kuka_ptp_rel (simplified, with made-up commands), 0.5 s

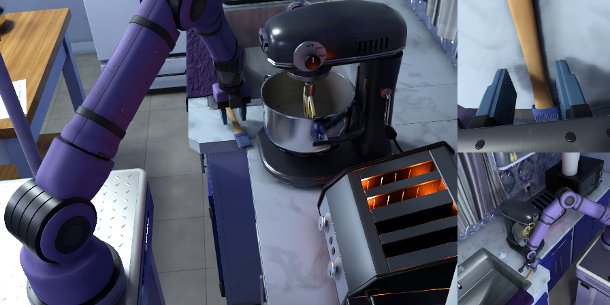R joints -46 49 17 95 -20 39 -28, 582 485 28, -1 0 -100, 98 19 -1, 44. Camera 559 -749 920, 0 77 -64, 100 -6 -7

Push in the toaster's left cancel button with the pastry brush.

PTP_REL {A1 -0.37, A2 1.33, A3 -0.33, A4 -0.62, A5 -0.49, A6 -0.57, A7 -0.07}
